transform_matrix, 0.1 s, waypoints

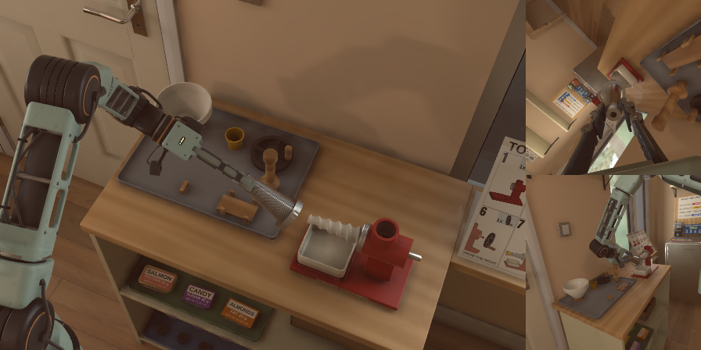R 551 82 194, 38 -82 -43, 30 55 -78, 33. Base. Camera 73 -529 1346, 37 43 -83, 75 -66 0
matrix: -0.875 0.300 0.380 0.551 -0.169 0.546 -0.821 0.082 -0.453 -0.782 -0.427 0.194; gripper: 0.033
base: 0.000 0.000 0.000

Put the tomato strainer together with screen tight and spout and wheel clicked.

matrix: -0.858 0.314 0.407 0.553 -0.200 0.525 -0.827 0.077 -0.474 -0.791 -0.387 0.193; gripper: 0.000
